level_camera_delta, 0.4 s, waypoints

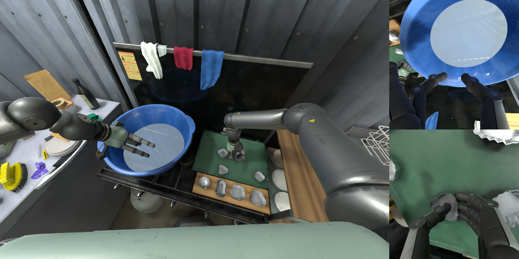R 270 755 403, 29 95 -10, -89 31 33, 11, tips 0 -15 144, 23 14 146, 0 14 146, -23 14 146. L -266 474 334, 27 87 42, -84 -1 54, 27, tips 0 23 145, 23 -102 129, 0 -21 146, -23 -103 129. Base. Head -2 50. Camera 1479, 0 77 64, 100 0 0

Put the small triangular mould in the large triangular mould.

R502502499499500498504t500498502i500502501m500502501r500502501 L500500500500500500501i500500500m500500500r500500500 B500500500
